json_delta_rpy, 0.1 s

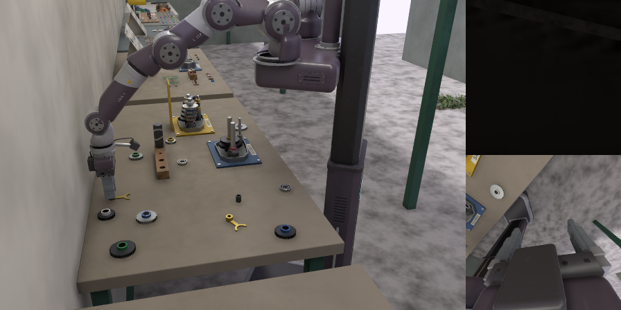R 240 -433 311, 0 0 -100, 0 -100 0, 94. L 490 436 27, -1 -1 -100, 53 -85 0, 33. Base. Camera -217 1331 648, 31 -85 -43, -94 -33 -1

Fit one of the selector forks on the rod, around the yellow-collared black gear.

{"left": {"position": {"x": 0.4, "y": -0.5, "z": -2.9}}}
